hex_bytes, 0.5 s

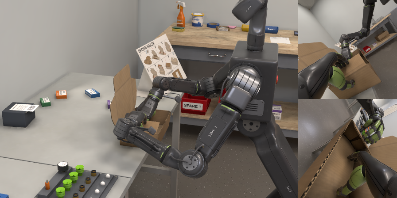R -16 840 1781, -32 94 9, -33 -2 -94, 96, tips 14 -13 122, 21 105 124, 4 106 125, -13 107 122, -28 104 102. L -20 775 1635, 14 80 59, -20 60 -77, 54, tips 15 -12 124, 22 -82 125, 3 -81 125, -12 -81 122, -27 -83 109. Base. Camera 1704, 0 36 93, 100 -1 0

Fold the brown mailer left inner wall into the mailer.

80080080080080080014780080080080080080080080080080080080080080080080781A84F73B8008069B27FE7A97FF7FC8248007FF8157FC80083780080083D7FF800800800
